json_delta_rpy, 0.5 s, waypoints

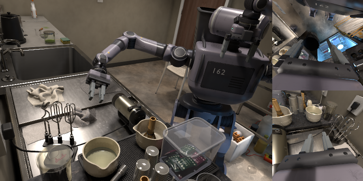R 478 -563 156, 88 26 -40, 41 -84 36, 32. L 277 -39 362, 0 0 -100, 0 100 0, 94. Camera 1123 -314 597, -86 -12 -49, -20 97 11

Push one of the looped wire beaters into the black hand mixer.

{"right": {"position": {"x": 87.5, "y": -59.6, "z": -58.4}, "rotation": {"roll": 17.3, "pitch": 11.6, "yaw": -19.3}}, "left": {"position": {"x": 0.0, "y": -0.1, "z": -0.1}}}
